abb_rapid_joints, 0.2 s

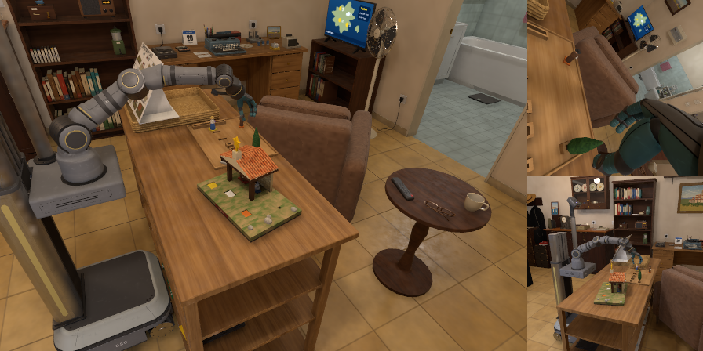R joints -16 57 -51 48 -116 -57 121, 696 -19 192, 11 -20 -97, 88 48 0, 45, tips 13 10 104, 17 68 105, 3 68 106. Torso joints 508. Base. Camera 187 -1116 752, 39 72 -58, 89 -45 4
MoveAbsJ [-16.1,56.5,-51.5,47.8,-116.4,-56.7,120.9], vmax, fine, tool0;
g_MoveTo 45.0;
Set_thumb [12.9,10.1,104.2];
Set_index [17.4,67.6,105.4];
Set_middle [3.0,67.8,105.5];
Set_torso [508.5];
Set_base [0.0,0.0,0.0];

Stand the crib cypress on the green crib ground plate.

MoveAbsJ [-14.9,62.1,-49.6,45.3,-114.7,-52.3,118.4], vmax, fine, tool0;
g_MoveTo 44.9;
Set_thumb [13.1,10.0,104.2];
Set_index [17.4,67.7,105.4];
Set_base [0.0,-0.1,0.0];
